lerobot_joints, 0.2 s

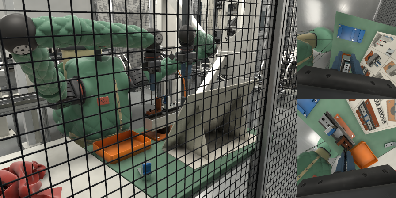R joints 129 30 -96 124 -55 84 28, 489 18 1057, 0 0 -100, 89 -46 0, 4. L joints 133 66 -98 135 125 -100 -20, 457 276 1066, 0 0 -100, 100 -1 0, 25. Torso joints 450. Camera 1281 -689 1310, -73 63 -28, 66 75 -2
{"right_j1.pos": 128.9, "right_j2.pos": 30.3, "right_j3.pos": -95.9, "right_j4.pos": 124.2, "right_j5.pos": -54.6, "right_j6.pos": 83.7, "right_j7.pos": 27.8, "right_grip.pos": 4, "left_j1.pos": 133.3, "left_j2.pos": 66.1, "left_j3.pos": -97.8, "left_j4.pos": 134.8, "left_j5.pos": 124.6, "left_j6.pos": -100.3, "left_j7.pos": -19.9, "left_grip.pos": 23, "t1.pos": 450.3}

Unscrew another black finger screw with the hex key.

{"right_j1.pos": 133.2, "right_j2.pos": 29.0, "right_j3.pos": -100.6, "right_j4.pos": 123.5, "right_j5.pos": -52.4, "right_j6.pos": 80.2, "right_j7.pos": 49.8, "right_grip.pos": 0, "left_j1.pos": 133.4, "left_j2.pos": 66.1, "left_j3.pos": -97.8, "left_j4.pos": 134.7, "left_j5.pos": 124.6, "left_j6.pos": -100.3, "left_j7.pos": -19.9, "left_grip.pos": 23, "t1.pos": 450.1}
